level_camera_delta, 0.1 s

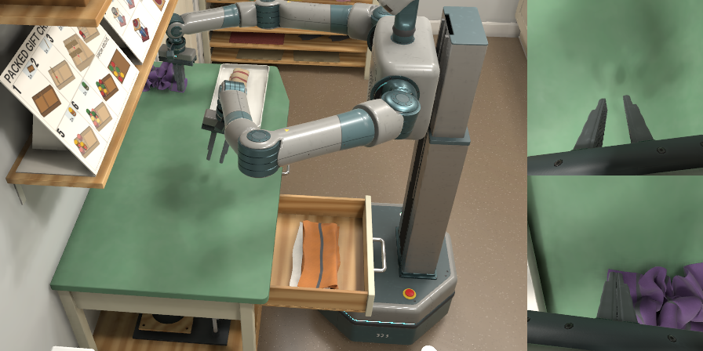R -331 1381 1946, -1 100 1, -96 -1 28, 0. L -174 1334 1498, -26 97 2, -96 -26 9, 30. Base. Camera 2195, -1 69 73, 100 2 0

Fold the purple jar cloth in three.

R519504495499500499505 L500500500 B500500500
